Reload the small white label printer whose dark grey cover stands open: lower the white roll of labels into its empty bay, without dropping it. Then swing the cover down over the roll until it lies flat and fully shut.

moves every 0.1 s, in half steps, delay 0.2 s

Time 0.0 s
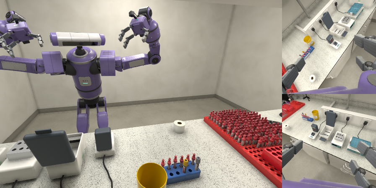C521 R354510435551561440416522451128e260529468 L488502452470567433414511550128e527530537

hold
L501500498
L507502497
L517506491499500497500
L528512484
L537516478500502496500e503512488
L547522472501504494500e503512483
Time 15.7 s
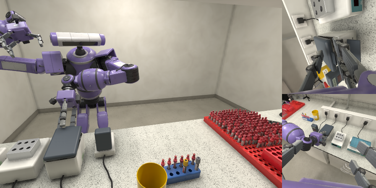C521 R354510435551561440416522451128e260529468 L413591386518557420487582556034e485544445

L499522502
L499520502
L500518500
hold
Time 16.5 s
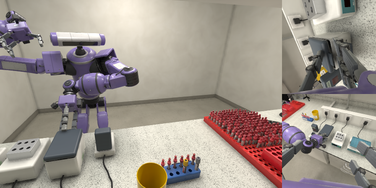C521 R354510435551561440416522451128e260529468 L413597387518556419487583555035e485549445

L501508498
L501512498
hold
L501512498
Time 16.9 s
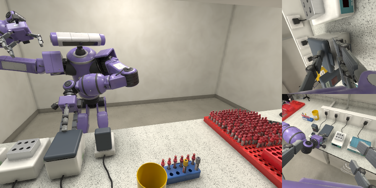C521 R354510435551561440416522451128e260529468 L413598387518556419487583555035e485550445

hold
hold
L498500508511500502500
L497488517519500504500
L496470519519500504500
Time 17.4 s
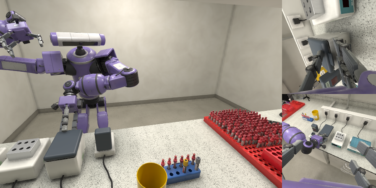C521 R354510435551561440416522451128e260529468 L413598387518556419487583554035e485550445

L499452513515500502503e506456501
L506436506515500502500
L518424497511500502540
L537422489503500502540
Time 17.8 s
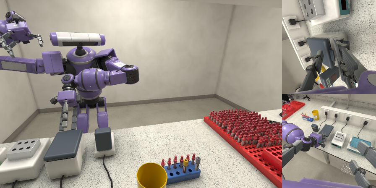C521 R354510435551561440416522451128e260529468 L412592391517565426486576564034e486544446

L552424482496500500540
L555430482492500498540
L550438483492500498540
L539452486494500499540
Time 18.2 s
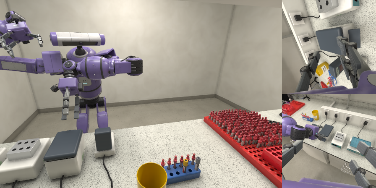C521 R354510435551561440416522451128e260529468 L420575389516568428485573566064e492534451

L525468489496500500526
L513486494
hold
hold
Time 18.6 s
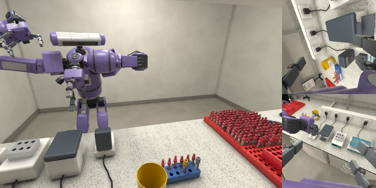C521 R354510435551561440416522451128e260529468 L428565386516565425486576563128e499529457

hold
hold
L500500500
hold
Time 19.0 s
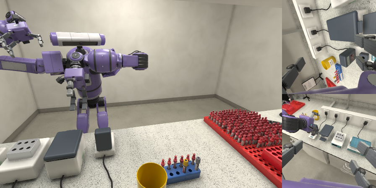C521 R354510435551561440416522451128e260529468 L429564386516564425486577563128e499528457

hold
hold
hold
hold
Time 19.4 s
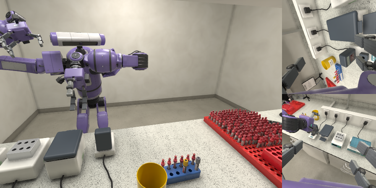C521 R354510435551561440416522451128e260529468 L429564386516564425486577563128e499528457

done
